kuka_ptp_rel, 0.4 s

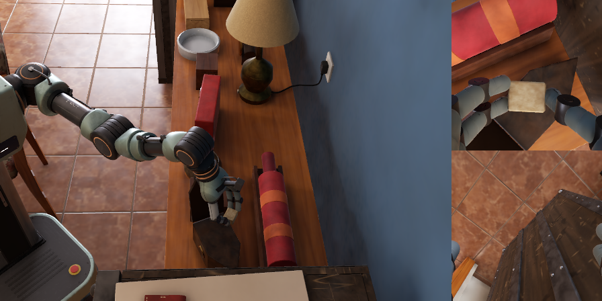R joints 57 0 58 0 -115 -90, 657 -238 852, 0 0 -100, 0 100 0, 126, tips 0 -75 146, 12 74 147, -12 74 147. L joints 83 6 42 -6 -102 99, 757 338 1059, 37 16 -91, 31 -95 -4, 30, tips 0 24 145, 12 -23 146, -12 -23 146. Torso joints 582. Camera 1179 -199 2073, -42 51 -75, 74 68 4

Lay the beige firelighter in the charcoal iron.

R: PTP_REL {A1 -0.05, A2 0.03, A3 0.07, A4 0.04, A5 -0.01, A6 -0.01}
L: PTP_REL {A1 -10.14, A2 -1.70, A3 7.96, A4 0.80, A5 2.76, A6 -0.72}
L: GRIP(15.7)
